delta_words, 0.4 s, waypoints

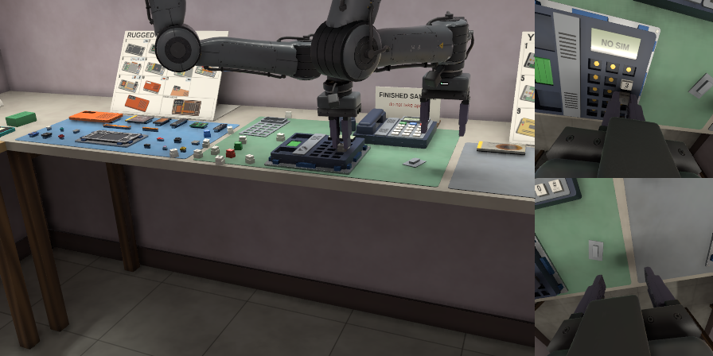R 374 393 1213, 0 100 1, 91 0 -42, 71. L 157 446 1309, 5 100 2, 91 -4 -41, 17. Base. Camera 494, -2 38 93, 100 6 0

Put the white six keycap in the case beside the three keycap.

R right 0 tipaway 0 L right 2 down 8 away 1 tipnear 2 tipleft 3 close 4 B500500500
